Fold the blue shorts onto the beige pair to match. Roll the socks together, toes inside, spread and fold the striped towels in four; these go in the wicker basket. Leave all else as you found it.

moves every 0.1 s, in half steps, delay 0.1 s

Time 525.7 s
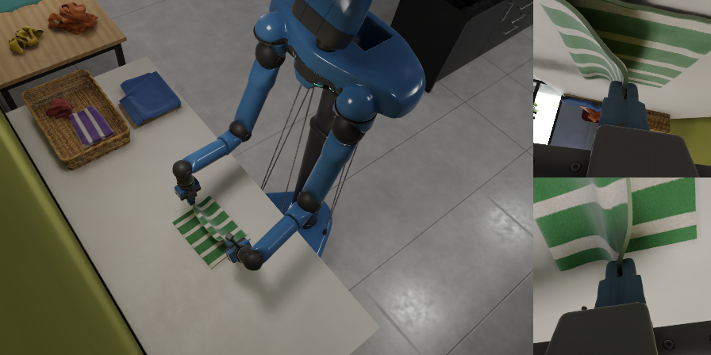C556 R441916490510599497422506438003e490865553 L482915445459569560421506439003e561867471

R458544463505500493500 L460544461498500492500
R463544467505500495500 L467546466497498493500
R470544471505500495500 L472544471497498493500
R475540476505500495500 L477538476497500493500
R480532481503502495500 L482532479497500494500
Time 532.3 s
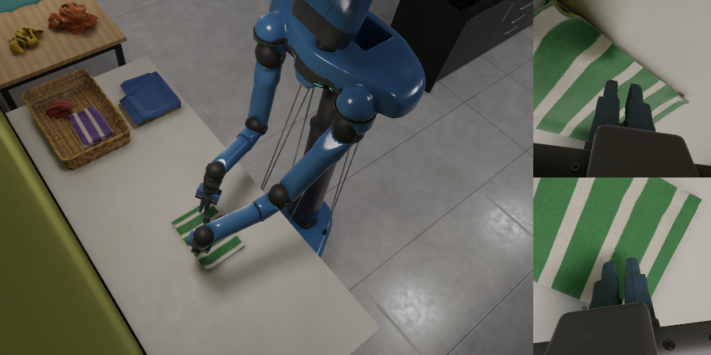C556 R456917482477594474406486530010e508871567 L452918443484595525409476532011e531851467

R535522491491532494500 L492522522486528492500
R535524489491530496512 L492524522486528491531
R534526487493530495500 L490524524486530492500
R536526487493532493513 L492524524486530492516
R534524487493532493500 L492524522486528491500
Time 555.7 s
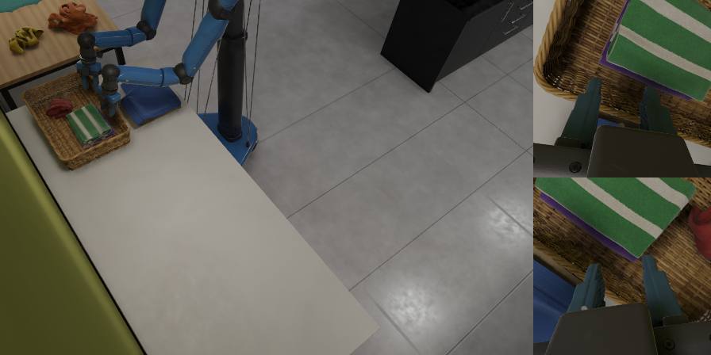C556 R314892624494594466401498512039e370861700 L339892592475597493422484560040e423859627

R503490504501520496500 L506490501490530500500
R503490506502520498500 L506488501490530500500
R503490507502520498500 L506488501492532500500
R503490506502520498500 L508490500492532502500
R505490505502520498500 L508490500492530502500
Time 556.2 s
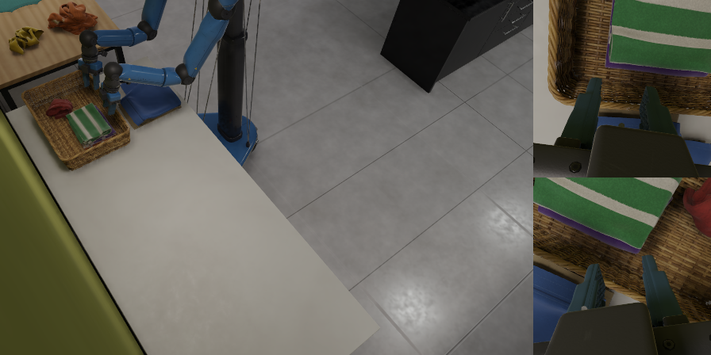C556 R315889626490594469405500532039e371862699 L341889592473596493444490583040e425860627

R505490505502520498500 L506490501492530500500
R503490506501518496500 L506490501492532500500
R503492506501516496500 L507490503492528500500
R503494504500514498500 L504492501494520501500
R502496502500508500500 L502496502496512501500
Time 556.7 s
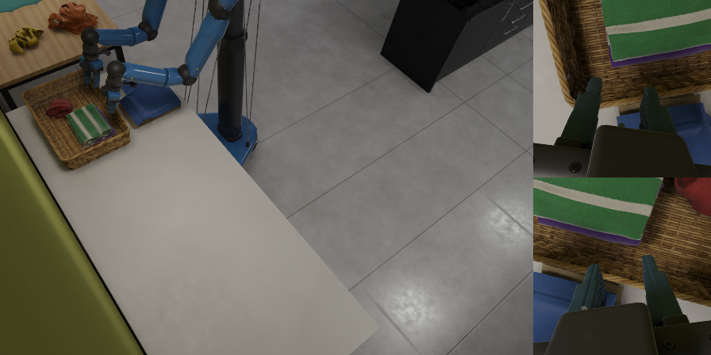C556 R316887627487595472412503548039e371862699 L343886593470595494469497595040e427861628

hold
hold
hold
B497500500
B490500500
B480499500
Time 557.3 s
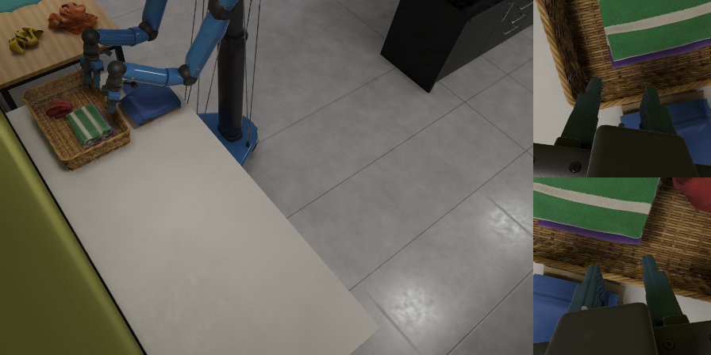C556 R316887627487595472413503550039e372862699 L343887593470595494473498596040e427862628

R505494505 B469498500
B460498500
B452497500
B446497500
B441497500
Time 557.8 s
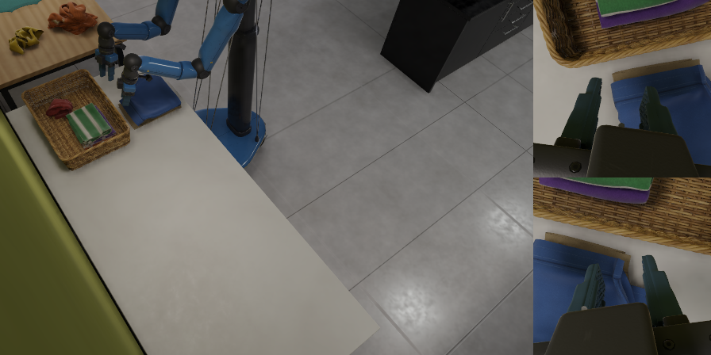C556 R332886641487595472413502550039e386862711 L359886607470595494473498596040e441862640

B437497500
B435496500
B434496500
B435496500
B437497500
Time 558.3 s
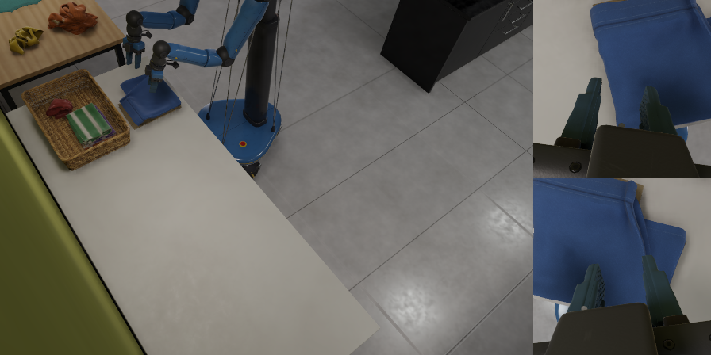C556 R359886665487595472413502550039e413862734 L386886630470595494473498596040e468862663

B442497500
B447497500
B454497500
B462498500
B471498500
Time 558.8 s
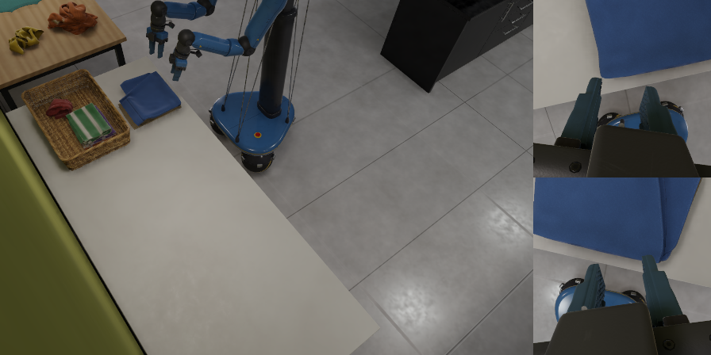C556 R382886684486595472413502550039e436862755 L409886650470595493473498596040e491862683

B481499500
B491500500
hold
hold
hold
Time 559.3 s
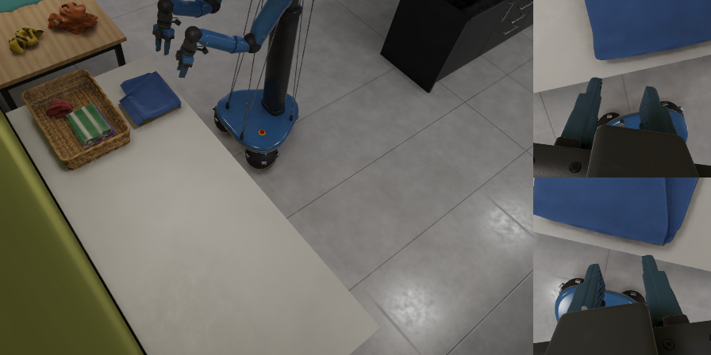C556 R387886689487595472413502550039e443862761 L414886654470595493473498596040e498862689

hold
hold
hold
hold
hold
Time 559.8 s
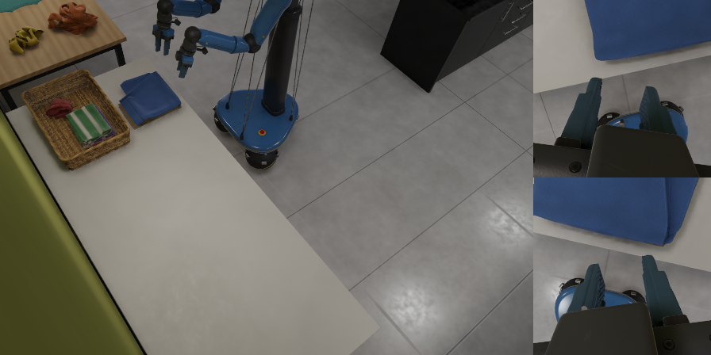C556 R387886689487595472413502550039e443862761 L414886654470595493473498596040e498862689

hold
hold
hold
hold
hold
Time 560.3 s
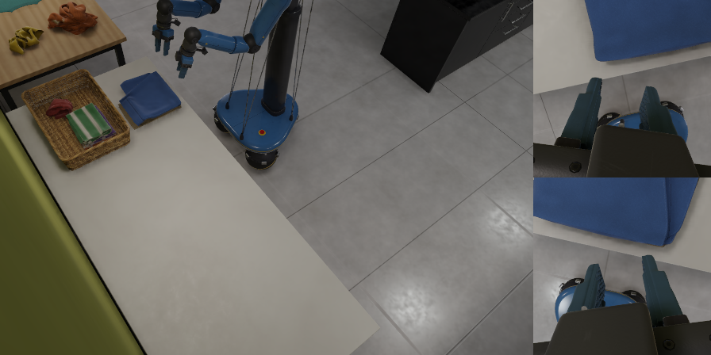C556 R387886689487595472413502550039e443862761 L414886654470595494473498596040e498862689

hold
hold
hold
hold
hold
hold
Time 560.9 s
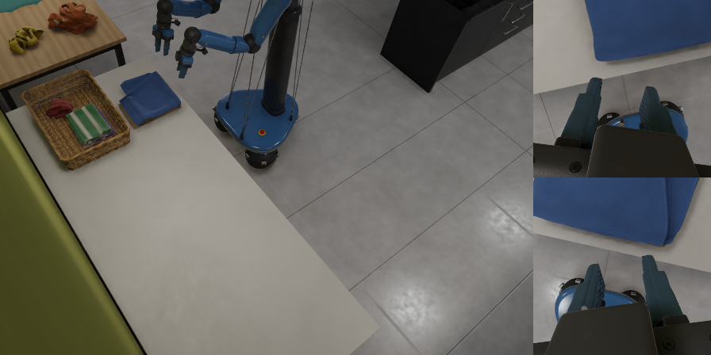C556 R387886689487595472413502550039e443862761 L414886654470595494473498596040e498862689

hold
hold
hold
hold
hold
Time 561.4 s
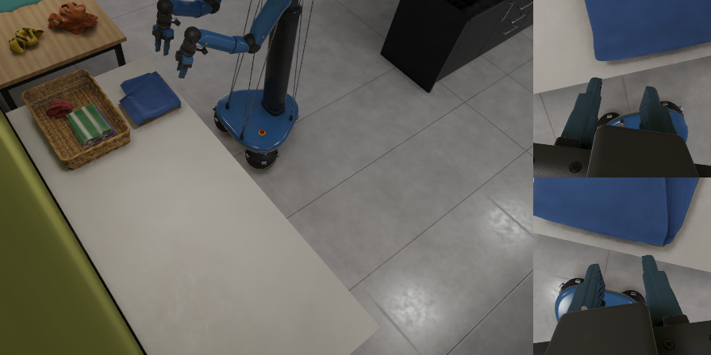C556 R387886689487595472413502550039e443862761 L414886654470595493473498596040e498862689

done
